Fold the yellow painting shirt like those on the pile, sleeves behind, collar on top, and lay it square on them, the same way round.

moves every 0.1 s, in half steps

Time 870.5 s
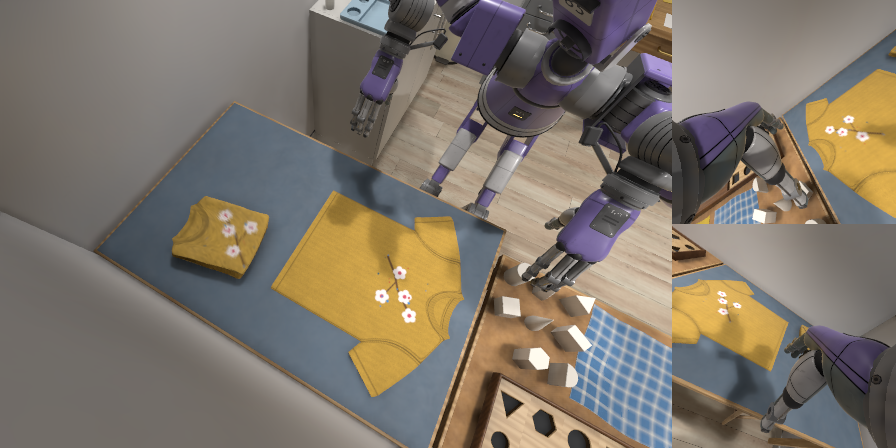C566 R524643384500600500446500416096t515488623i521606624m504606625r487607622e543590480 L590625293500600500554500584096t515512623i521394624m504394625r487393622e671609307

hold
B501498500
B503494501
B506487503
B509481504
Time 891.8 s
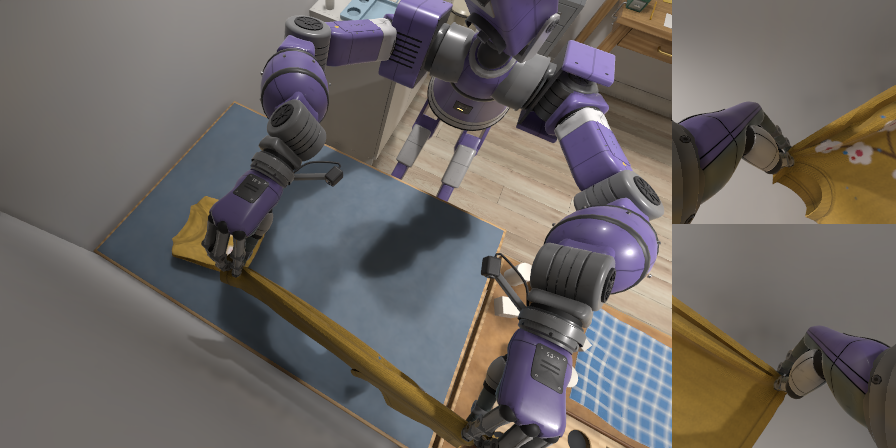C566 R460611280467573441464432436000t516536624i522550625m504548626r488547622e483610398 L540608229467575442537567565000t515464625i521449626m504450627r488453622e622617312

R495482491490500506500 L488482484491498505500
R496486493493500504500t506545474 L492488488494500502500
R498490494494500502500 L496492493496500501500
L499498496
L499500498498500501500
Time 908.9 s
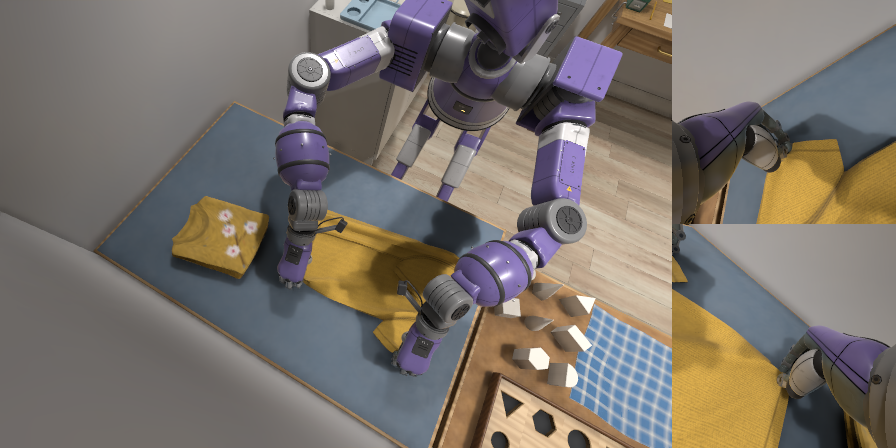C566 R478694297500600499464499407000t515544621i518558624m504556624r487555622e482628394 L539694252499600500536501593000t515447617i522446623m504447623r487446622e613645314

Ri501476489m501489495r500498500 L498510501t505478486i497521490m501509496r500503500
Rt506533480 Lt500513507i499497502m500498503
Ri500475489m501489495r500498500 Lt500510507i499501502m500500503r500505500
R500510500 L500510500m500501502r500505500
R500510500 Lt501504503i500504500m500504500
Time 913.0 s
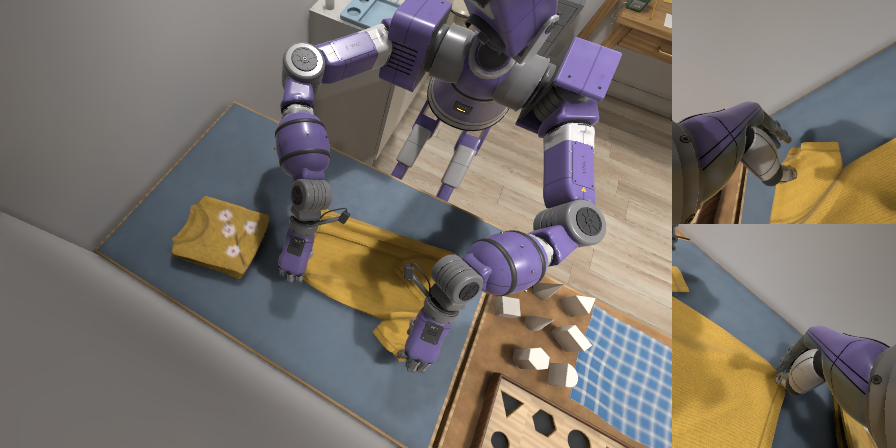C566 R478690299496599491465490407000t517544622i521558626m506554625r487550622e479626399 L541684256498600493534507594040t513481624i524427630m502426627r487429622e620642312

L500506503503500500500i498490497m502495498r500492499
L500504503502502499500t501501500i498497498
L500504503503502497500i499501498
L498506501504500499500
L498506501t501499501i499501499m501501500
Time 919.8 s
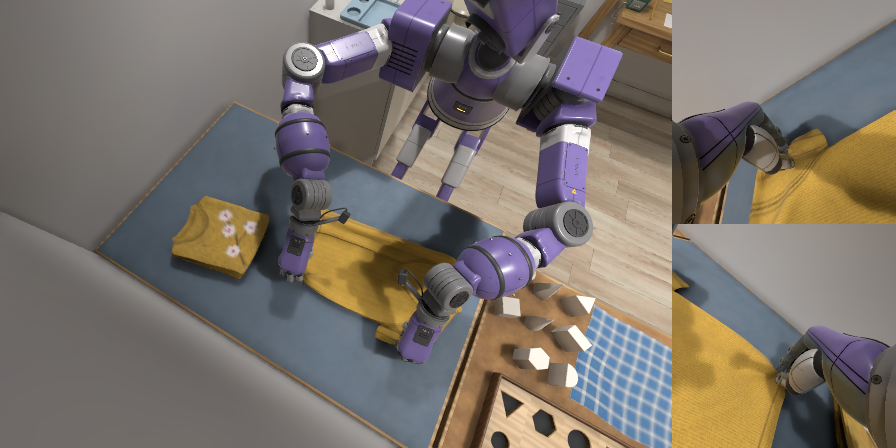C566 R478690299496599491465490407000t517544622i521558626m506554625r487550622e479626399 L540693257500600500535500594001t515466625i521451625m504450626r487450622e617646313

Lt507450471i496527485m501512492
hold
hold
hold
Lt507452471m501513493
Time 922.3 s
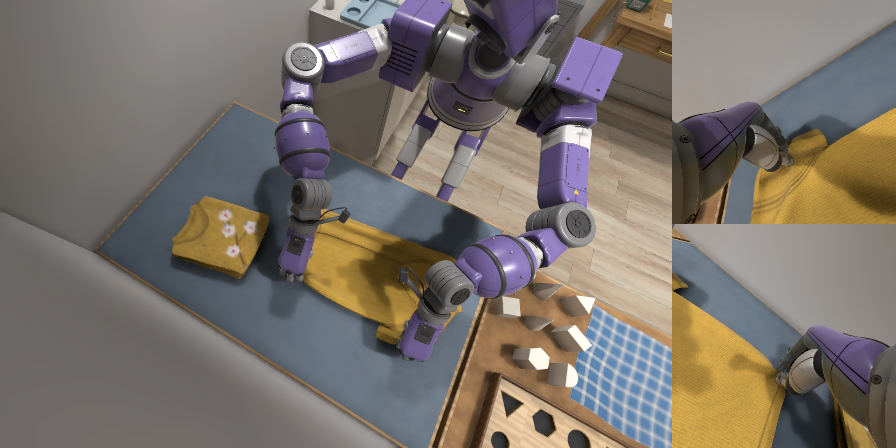C566 R478689299496599489465488407000t517544622i521558626m506554625r487550622e479626399 L541692258500600498535502594000t515463625i521449626m504451625r487453622e619646313

R500494503494500502500 L502470506494500502500
R501496504491500502500 L505468509490500504500
R501494504491500502500 L506466513488500505500
R502494506491500502500 L507470518488500505500
R502492506490500504500 L510472521488500505500
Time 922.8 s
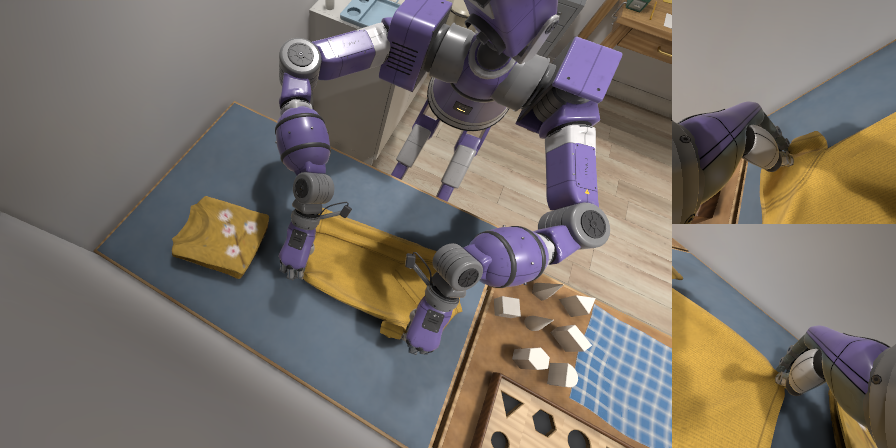C566 R479688300493598482465480408000t517544622i521558626m506554625r487550622e477626403 L542683261496599488535513593000t515463625i521449626m504451625r487453622e624645312

R504492507490498504500 L513474524486500505500
R505492509488500505500t504536477 L512476526486500505500
R504494510488500505500 L514480528488500505500
R502496511488500505500 L515484529488500505500e531498499
R505494512486500505500 L515486532488502505500e528496499
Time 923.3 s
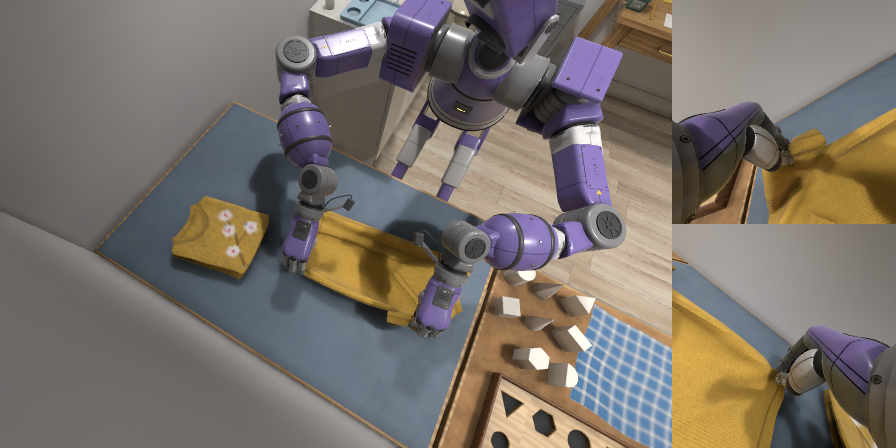C566 R479685302489595471467469411000t517544622i522558626m506554625r487550622e475629408 L546678268491597475534526590000t515462625i522449626m504451625r487453622e633645312

R506494513486500505500e493508519 L515486532490502504500
R506498513488500505500e493504522 L515490532490502504500
R505498512487500506500e495508518 L515496535490502504500
R505502514486500505500e494512521 L516500537488502505500
R505502514487500503500e494508521 L515502535488502505500
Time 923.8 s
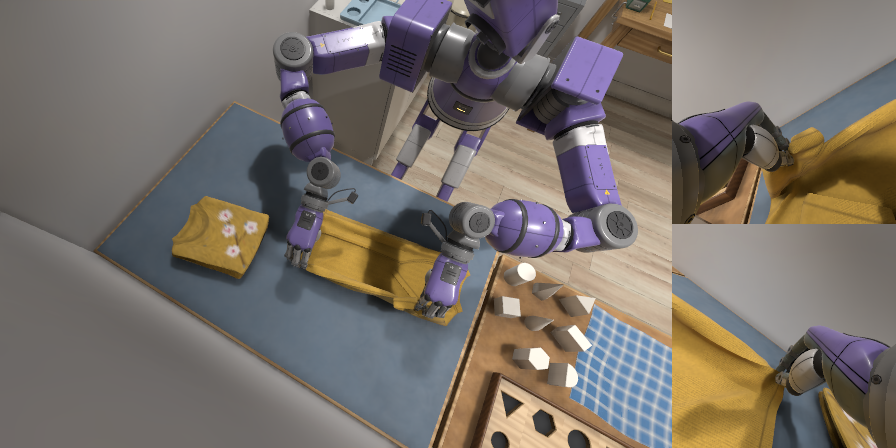C566 R481685305485590459468456416000t517545622i522558626m506554625r487550622e473631414 L550675277486593466534537586000t515462625i522449626m504451625r487453622e640646312

R505504514488500505500e496514517 L516506534490502504500
R506504513488500505500e496514517 L516508534490502504500
R506502513488500505500e498510513 L516510534490502504500
R506504513488500505500e498510513 L515510535490500504500
R503504513490500504500e498510515 L515512532491500502500
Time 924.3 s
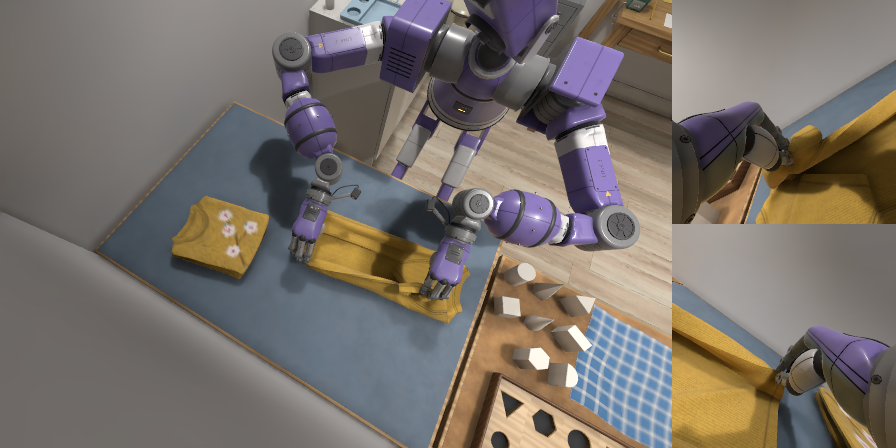C566 R482685308481584449471446421000t517545622i522558626m506554625r487550622e472634418 L554678286482588457534547582000t515462625i522449626m504451625r487453622e645649314

R505508512490500504500e498508513 L514514531493502504500
R505506512491500502500e498506513 L514516531493502504500
R505508512491500502500e498504510 L514522531491502502500
R504508510493500504500e500506506 L512522526493502504500
R504510510493500504500e500506506 L512524526494502502500
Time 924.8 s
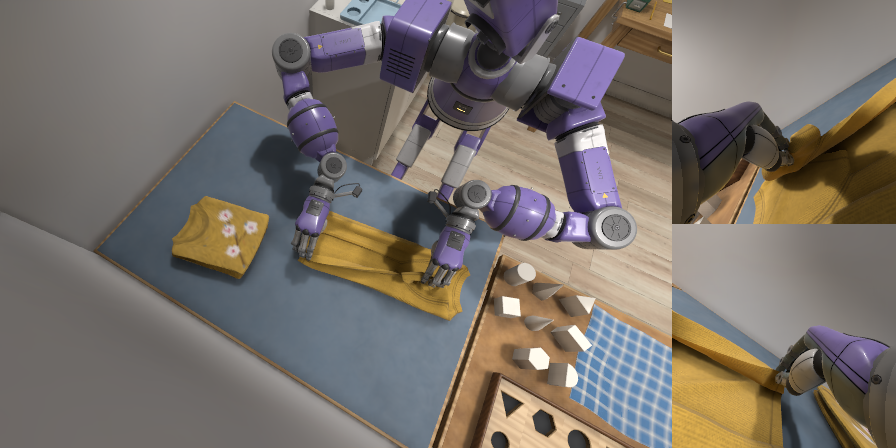C566 R483687311479580443472439425000t517545622i522558626m506554625r487550622e472636421 L557682293479585451534553578000t515462625i522449626m504451625r487453622e648654316

R505510509494500502500i498471486e500504503 L510524523494500502500
R504512507496500501500e500504500 L507524520496500501500
R502510506 L505522514497500500500
R501508504498500501500m499487493e498494501 L504518510497500500500
R501506504498500501500e500494497 L504512507498500501500
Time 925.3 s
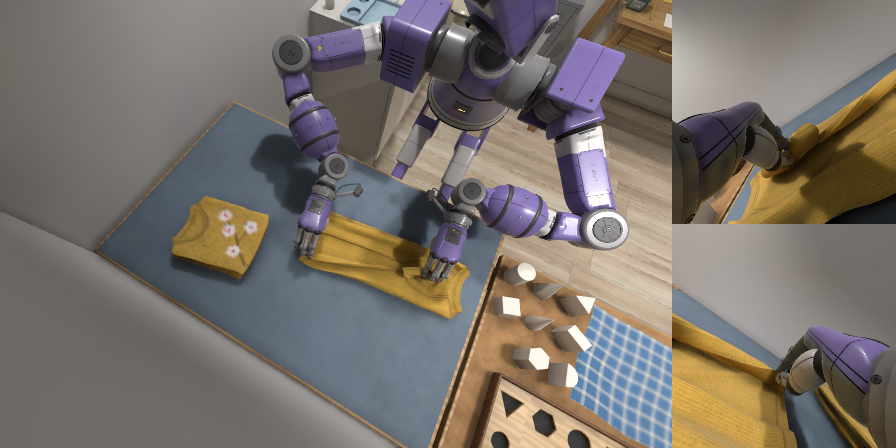C566 R484689313478577440473436428000t517545622i521558626m505554625r487550622e472636421 L558687298478583448533556576000t515462625i522449626m504451625r487453622e649658317

Re500492494
Rt505536477r500499500 L501504502
R500500500
L500500500
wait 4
L499500498
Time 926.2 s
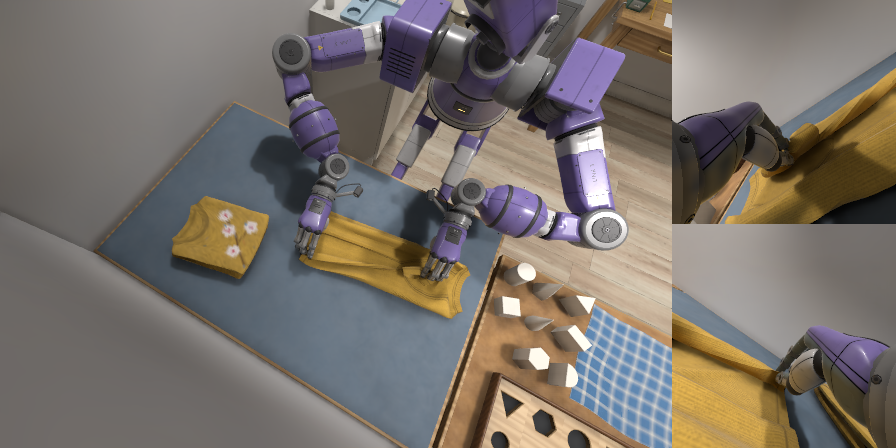C566 R484689313477577440473436428000t517545622i520558626m503552624r487549622e472635421 L559688298478582448533557576000t515462625i522449626m504451625r487453622e650659318

R499502498502500499500e500488494 L498502494502500499500
R499504498504500499500e501484492 L496504493504500499500
R499502498506500498500e501482492 L496504490506500498500
R499504498506500498500e501482492 L495504488506500498500
R499502498506500498500e502482490 L494502490506500498500
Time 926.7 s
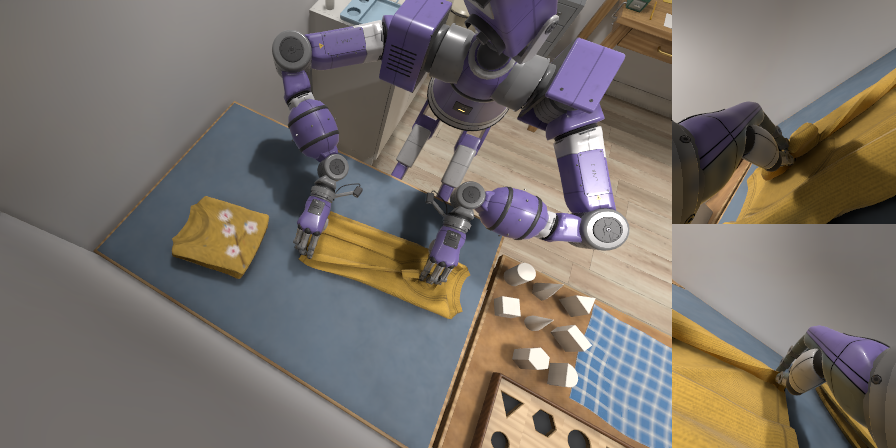C566 R484690313479579442472439426000t517545622i520558626m503552624r487549622e472632419 L558689297479584451533554577000t515462625i522449626m504451625r487453622e649658317

R499502498e502482490 L496504493506500498500
R499504498504500499500e502486490 L498502494
Re500492497 L499502496502502499500
hold
hold
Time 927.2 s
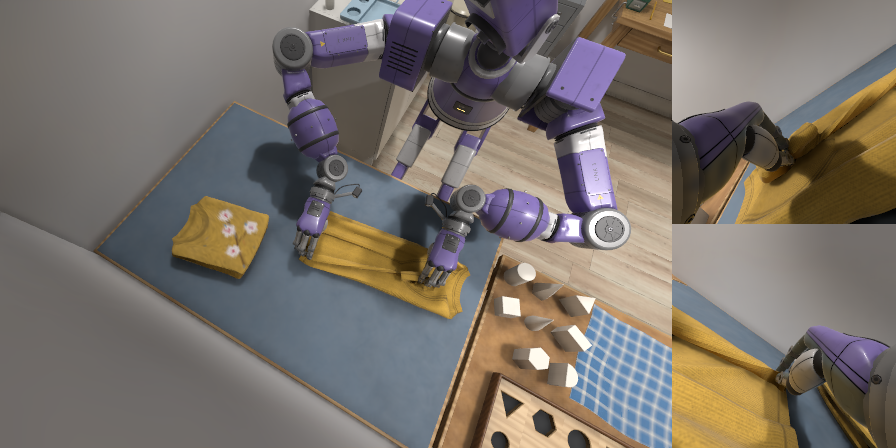C566 R483691313479581445472441424000t517545622i520558626m503552624r487549622e472629417 L557690295480586454535551579000t515462625i522449626m504451625r487453622e649657317

hold
R500500500502500499500t504531481i499474488m502492495r500503500 L500500500502498499500t506458476i497526486m501509494r500497501
R501498502506500498500t501509495i500492495m501505499r500509500 L501500502506498498500t502481491i499503498m500494499r500491501
R500498500510500496500t499481502i500512499m501518501r499525501 L500498503510500496500t500511499i500483500m498477501r499472502
R502498499512500495500t498470503i500519499m501522501r500526500 L500496503510502496500t500523500i499476499m498475501r499473500
R501498502512500495500t498467502i500521500m501522501 L501498502510500494500t500529501i499476498m498479500r501481499
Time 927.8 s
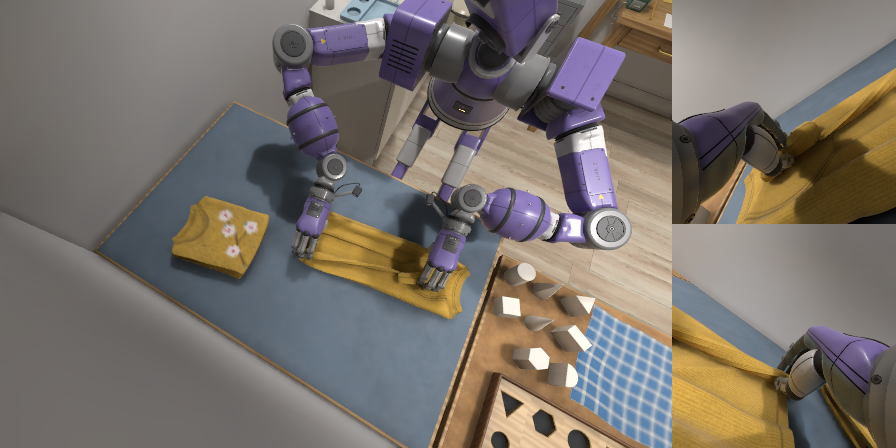C566 R484691313482585450470447421021t516531624i521568625m504568625r487570623e472626416 L557690296482589459536545582021t515469624i521435626m504431626r486430623e648656316

R501498502513500497500t499483500i500511500m501511500r501508499 L501498502510500494500t500517500i500486499r501492498
R501500502514500495500i500502500m500504500 L500498503512500495500t500505500i500496500m500497500
R501500502514500495500t500495500m500499500 L500498503512500495500
R501498502513500494500t500495501 L501498502512500495500t500499500
R500498500513500494500 L501498502512500495500i500501500
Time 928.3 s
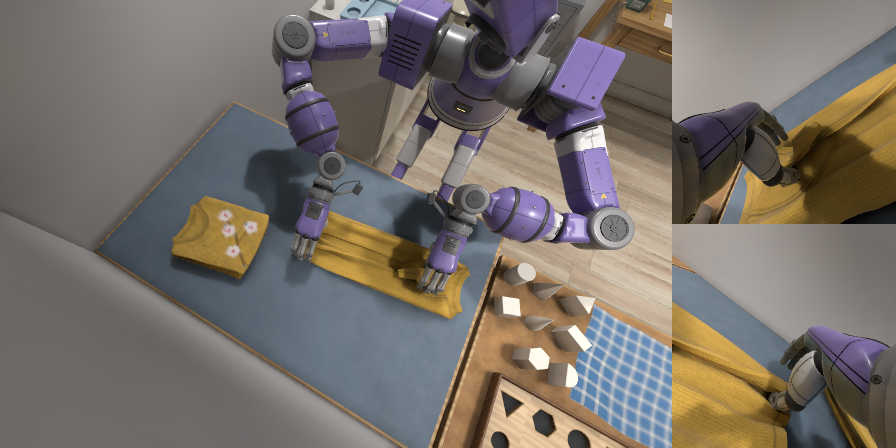C566 R484690314486591461468458415047t515515624i521578625m504578625r488578622e474620414 L558689297486594468537534586048t515485624i521422625m504422625r487422621e648654316

R500498500513500497500t500497501 L501498502512500495500
R500498500513500497500 L500498503512500495500
R501498502513500494500 L500498503510500496500
R500496500512500495500t500501500 L500498503509500495500
R500496500510500496500t500503500 L501498502509500495500
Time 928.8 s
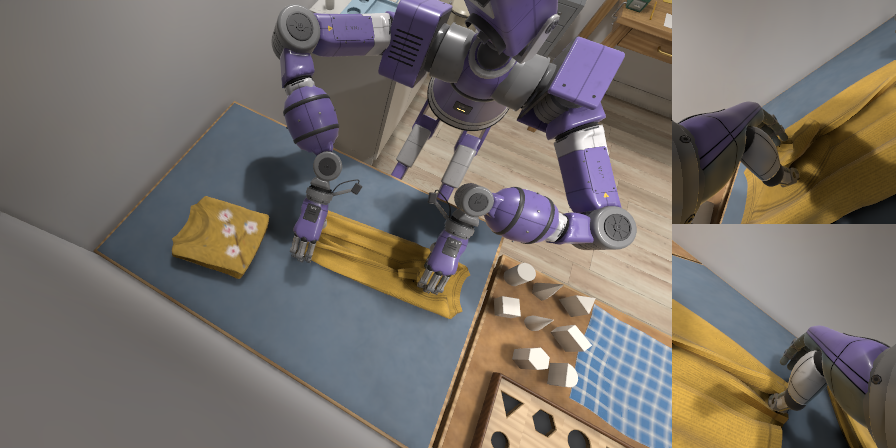C566 R485690314490595472467470411050t515513625i521578625m504577625r488578622e476613411 L558689298491597478539524589047t515484624i521422625m504422625r487422621e647653315

R500498500509500498500 L500498500507500496500
hold
hold
R498500501
hold
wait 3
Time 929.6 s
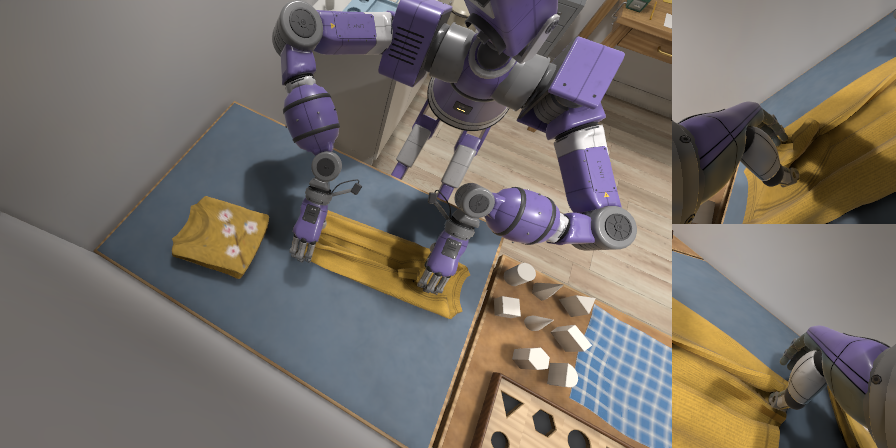C566 R484690315491596475467474410047t515515625i521578625m504577625r488578622e477611410 L558689298492598481539521590047t515484624i521422625m504422625r487422621e646652315

R502500499502500499500 L499502498502498499500
R500500497506502498500 L496502495504498499500e496492495
R502500496510502496500e508488488 L492502494507498499500
R503500495513502494500 L491502492510498496500
R505502493516502494500e513486478 L489500494513498494500
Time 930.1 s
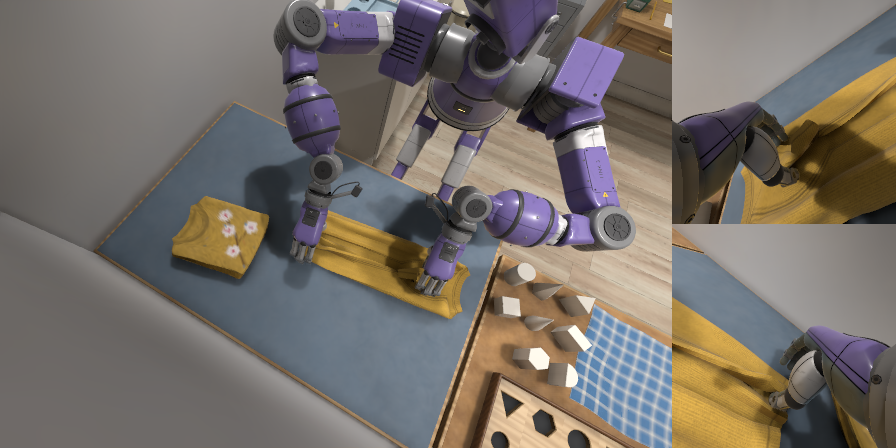C566 R485690314493598482465481408047t515515625i521578625m504577625r488578622e479608407 L557690297494599486538515591047t515484624i521422625m504422625r487422621e644651314

R502500493519502494500e514486477 L489500496515498492500
R502500496519502491500e513488481 L492502499516500494500
R502498496519500491500e510494484 L493500501516500494500
R503500500520500493500e505502488 L495498507516500494500
R505500506520500493500e501510492 L499498514518500493500
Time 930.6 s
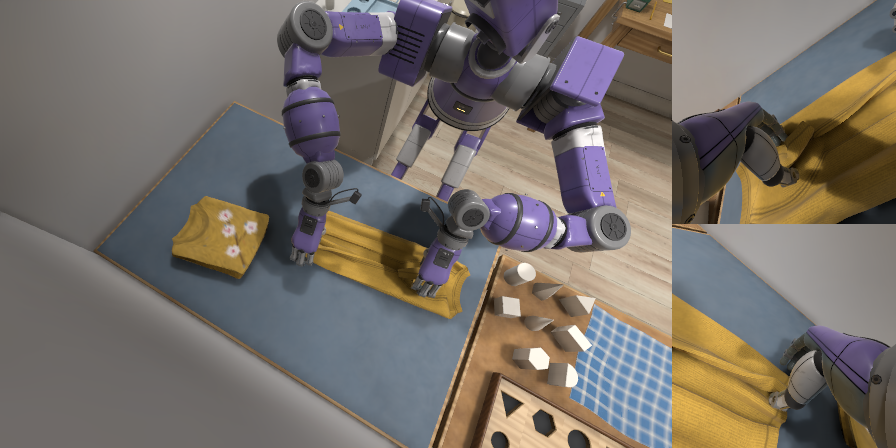C566 R486690314500600501463501407047t515515625i521578625m504577625r488578622e481607402 L555690298501600502538498593047t515484624i521422625m504422625r487422621e640649313

R508500512519500491500e496516498 L506500519518500493500
R508498515519500491500e494516502 L508498522518500493500
R508498515516500494500e496512501 L508498525513500494500
R508500515514500495500e497510500 L508498527512500495500
R507502518512500495500e495510504 L511500528509500495500
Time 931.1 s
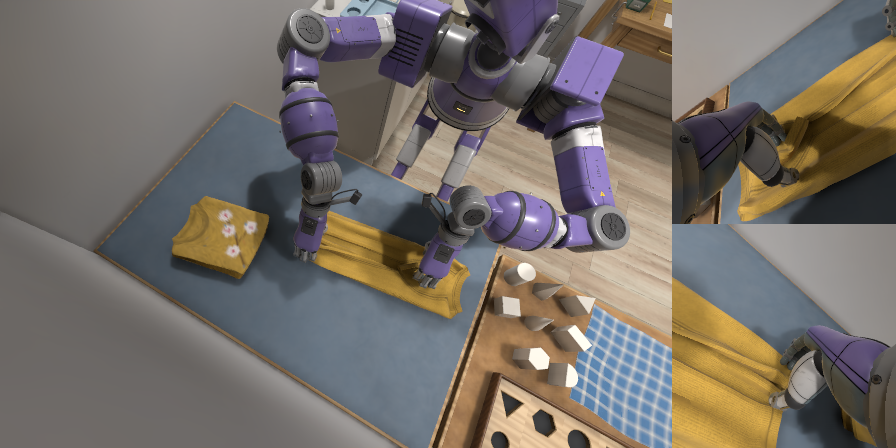C566 R488690318507598517464518409047t515515625i521578625m504577625r488578622e480610402 L557689305506599516537483591047t515484624i521422625m504422625r487422621e638648313

R506498516509500495500e495508504 L511500525507500496500
R506498516509500495500e495506507 L511498525506500498500
R506500516509500498500e495510504 L510500526506500498500
R506502516509500498500e494514505 L511500528506500498500
R506500516507500496500e494510508 L511500528506500498500
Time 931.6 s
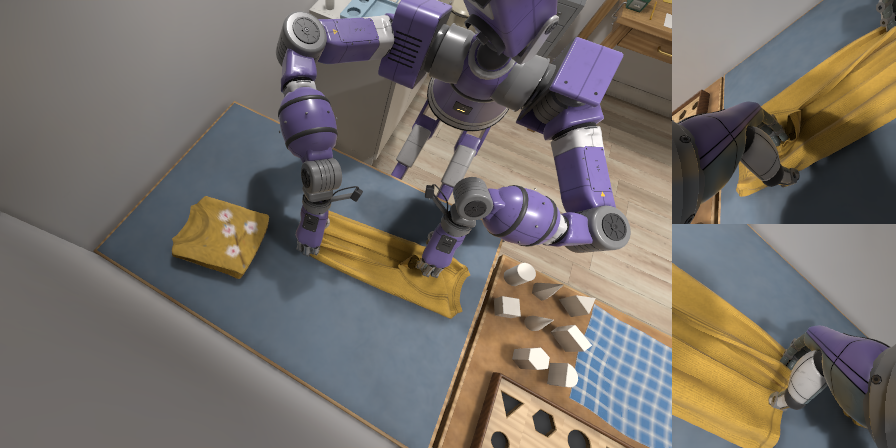C566 R490690323510597524464526410047t515515625i521578625m504577625r488578622e479613404 L560689312508597521537478590047t515484624i521422625m504422625r487422621e639649313

R506498516506500498500e497502505 L511498528504500499500
R506500516506500498500 L511498528504500499500
R508498515506500498500 L512498526503500497500
R506494516 L511494525503500497500
R505486514 L510488521
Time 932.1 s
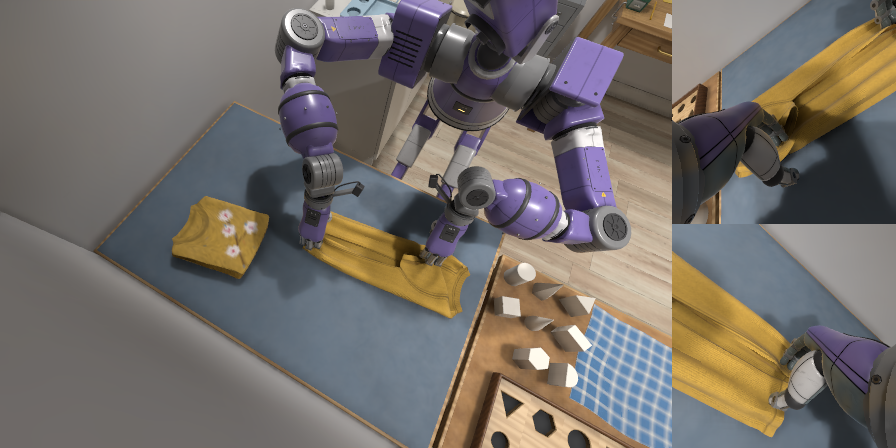C566 R492689328511595528465530411047t515515625i521578625m504577625r488578622e478612405 L563688320510597523536475590047t515484624i521422625m504422625r487422621e640649313

R505476512496500501500 L510480515500500500500
R504472507494500502500 L508474509498500501500
R502470506494500502500 L505472506496500501500
R501470504494500502500 L503474503496500501500e499478496
R501470504493500504500 L501472502496500501500e502470493
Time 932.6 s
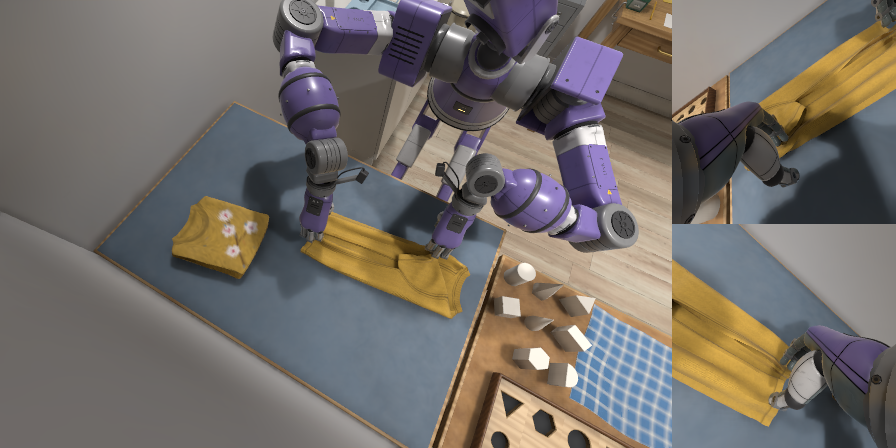C566 R492681329509597523464524410047t515515625i521578625m504577625r488578622e477609410 L565681321509597521537478590047t515484624i521422625m504422625r487422621e640646312

R503472503491500502500 L503472500496502501500e503468495
R501470504490500504500 L503470497494502502500e509470495
R501470504490500504500 L505472493494502502500
R503472503490500504500 L503474492494504502500
R501476502490500504500 L502474490494504502500
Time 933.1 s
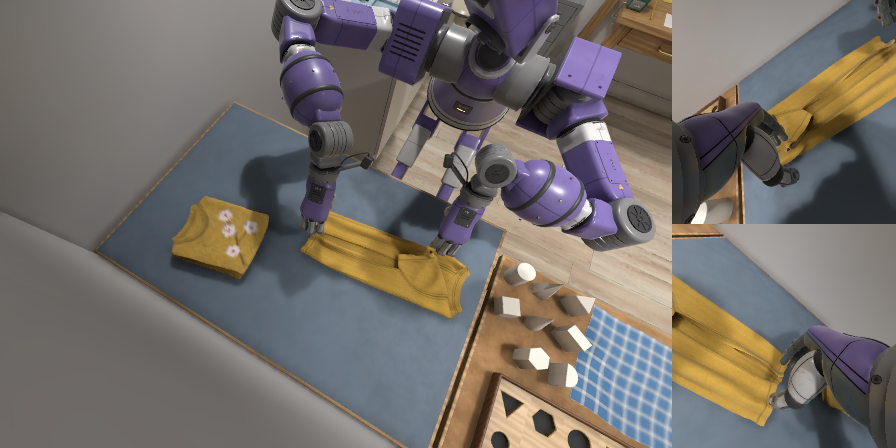C566 R493673330506599513464515408047t515515625i521578625m504577625r488578622e476606416 L566674320507599515539483590047t515484624i521422625m504422625r487422621e642639311

R500480500493500504500 L503478492494502502500
R500486500494500502500 L502486493
R500492500 L500492494498502501500
L500496497
hold
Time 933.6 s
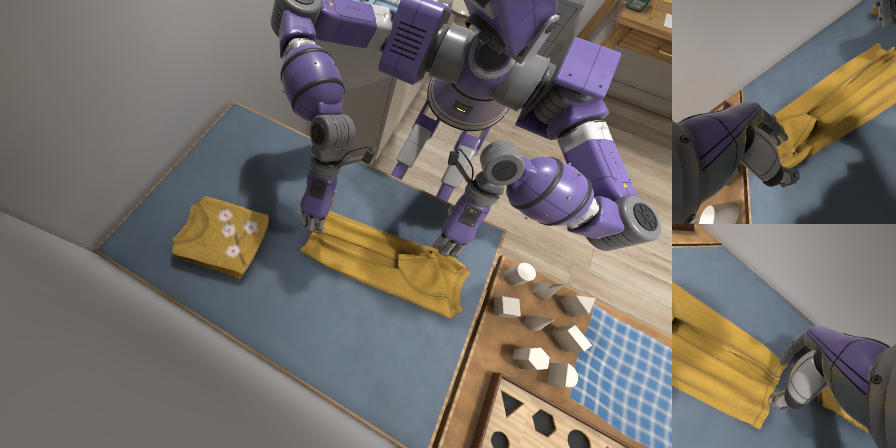C566 R493671330504599510463511408047t515515625i521578625m504577625r488578622e476605418 L566671318506599513541486590047t515484624i521422625m504422625r487422621e643637311

hold
R501498502500498500500t500505500i500496500m500495500r500495500 L502500496498502501500t500496500i500505500m500505500r500505500
R503494503498496501500 L502500490498508501500
R505488503498494501500t500505500i500496500r500495500 L503500479498516501500t500496500i500505500m500505500r500505500
R507486505498490501500t500505499 L503500470497522503500t500497500i500502500m500501500
R508484506498488501500t501513497i500493499m500496499 L507500465495528504500t500487498i500507499m500504499
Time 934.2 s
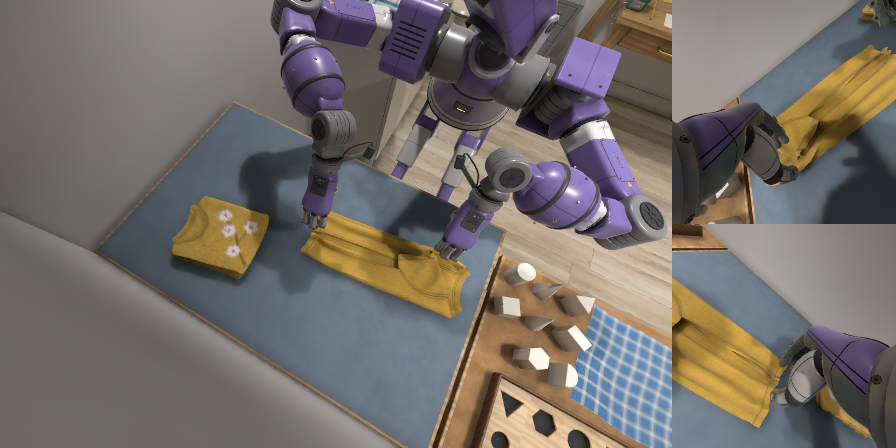C566 R494669331503600509468510406036t515521624i521573625m504572625r488573622e476604420 L566671314506599511550488586037t516480624i521428625m504428625r487427622e648638312

R509482508497486500500t500503500i500499500m500499500 L508500461495532504500t499501500i500501500m500501500
R509480508497484500500t500497500 L508500458494532505500t500493499i500504499m500503499
R509480508498484501500 L505500461495532504500t500505501i500497500m500498500
R509482508498484501500t500496500m500501500 L507500462495534504500t500503501
R508484506497484500500 L507500462497534505500
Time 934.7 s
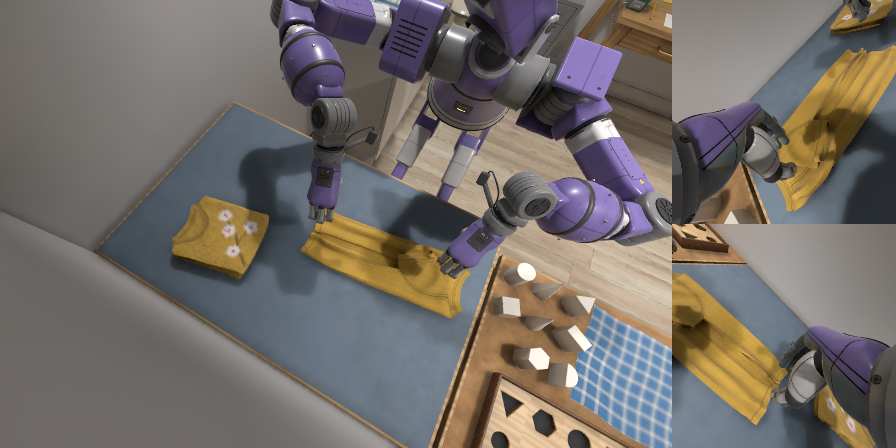C566 R496664333501600507481507402034t515522624i521572625m504571625r488572622e475604424 L568671304505600505574493567033t515477624i521430625m504428625r487427621e658639315

R507484508497484500500 L505500464498534504500
R509484508497484500500 L505500466497534503500i500499501e519498507
R509484508497484500500e495508512 L504500468497532503500e514494504
R508484509497482500500 L504500468497534503500
R507486508500482500500 L502502472498534501500
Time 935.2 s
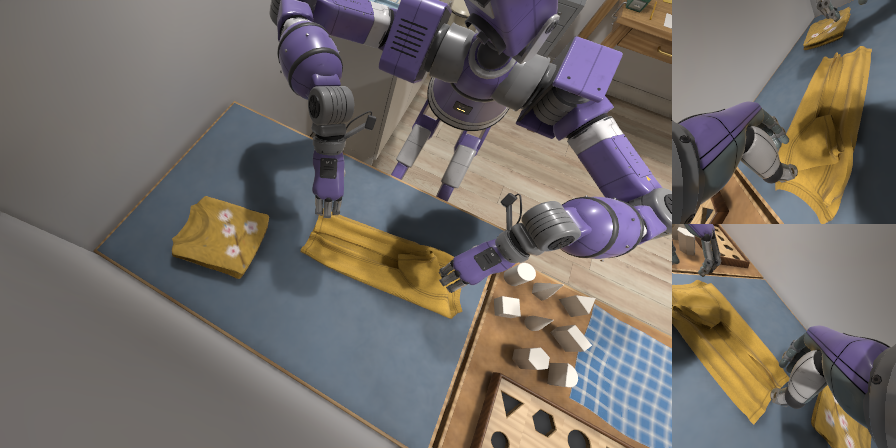C566 R498659335500600504497504400035t515522624i521572625m504572625r488572622e474605428 L570671294503600501591497540036t515479625i521428626m504428625r487427621e662638316

R507486508498482501500 L502504472498534501500
R508486506497482500500 L502506472500534503500
R508488509499482498500 L502508472500534503500
R507490508499482498500 L503512473498534501500
R507490508497482500500 L502514475498534501500
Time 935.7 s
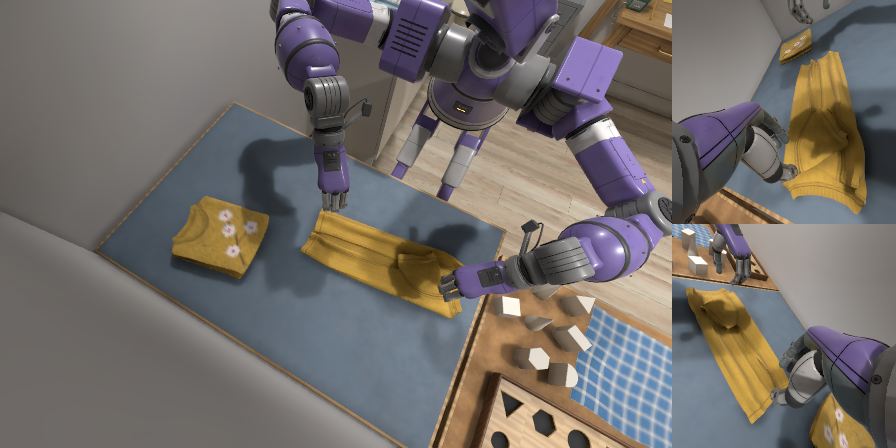C566 R500656337499600503514503401035t515522624i521572625m504572625r488572622e474606430 L570673287501600500600499510036t515479625i521428626m504428625r487427621e660640316

R507488508497482500500 L500514476500534500500
R507488508499480498500 L502516477500534500500
R507490508499480498500 L502518477501534502500
R507492508499482498500 L502518477500534503500
R505492506499484498500 L501516483498530501500
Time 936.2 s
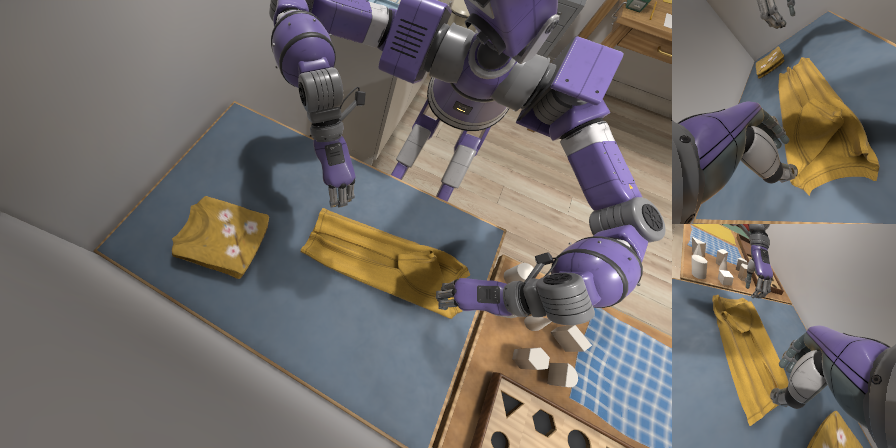C566 R502653338500600501530501405035t515522624i521572625m504572625r488572622e473607432 L571676281500600500598500481036t515479625i521428626m504428625r487427621e652643314

R505492506499484498500 L499516487500526500500
R504496505500488500500 L499512490500518500500
R501498502500494500500 L499506493500512500500
R501498502500498500500 L500502497
hold
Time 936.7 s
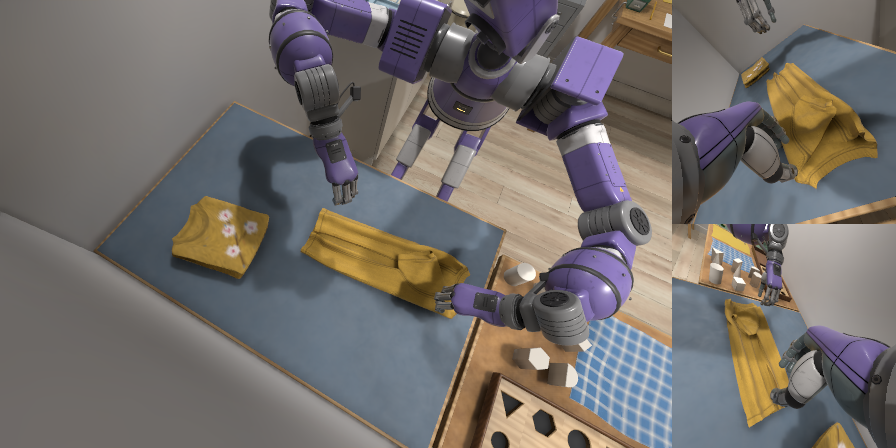C566 R503652339500600500540500408035t515522624i521572625m504572625r488572622e473608432 L570679278499600500593501463036t515479625i521428626m504428625r487427621e646644313

R500500500
hold
hold
R497500503
R491498505498502501500
R481496511500502503500
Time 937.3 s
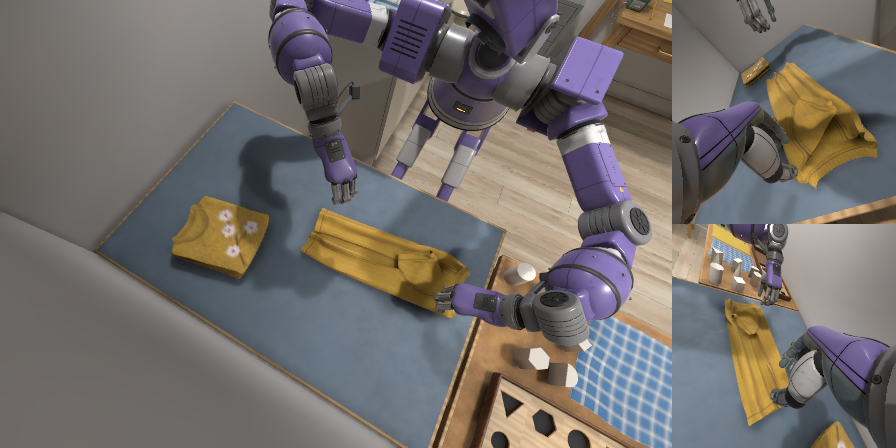C566 R502652340500600500539500408035t515522624i521572625m504572625r488572622e473608433 L571680278500600500593501463036t515479625i521428626m504428625r487427621e646644313

R472496517501504504500
R462496523500506506500
R454494530500508506500e502500538
R448494538500510506500e504498547 Le503494500
R445494543500510506500e505500551
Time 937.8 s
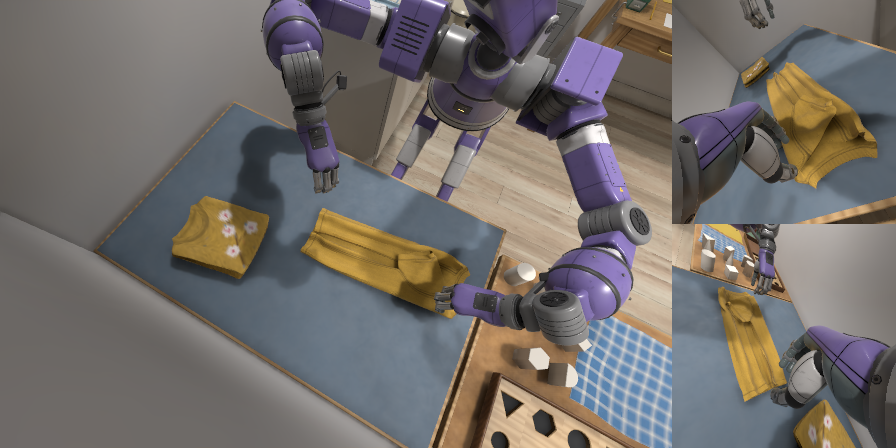C566 R491650347495600499533501406035t515522624i521572625m504572625r488572622e473609442 L571680278500600500593501463036t515479625i521428626m504428625r487427621e647644313

R440496550500510503500e505510554
R440498555500510503500e506516556
R442502558498510501500e507526560
R449508560499510498500e507536557
R453516562499508496500e509542556
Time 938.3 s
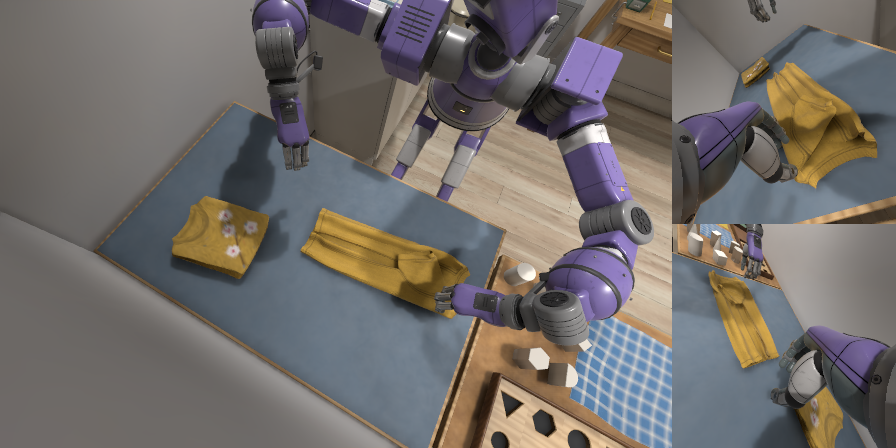C566 R477650360494600498525500403035t515522624i521572625m504572625r488572622e475615458 L571680278500600500593501463036t515479625i521428626m504428625r487427621e647643313

R462522560498506494500e511552552
R474528552495502491500e511564543
R487536543494498490500e509572535
R499540530492492488500e508576522 Le501500502
R515544514491488487500e507582505
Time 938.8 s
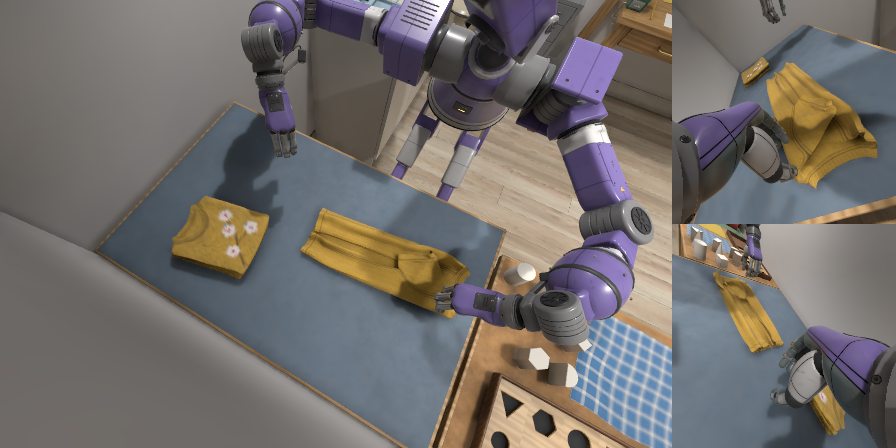C566 R470658374502600494523493403035t515522624i521572625m504572625r488572622e478633469 L571679278500600500593501463036t515479625i521428626m504428625r487427621e647643313

R527544495488482484500e505588488
R541546480487478482500e505590472
R551538461486476483500e504588456
R562532443486474483500e503584436
R573526428486470483500e502576421
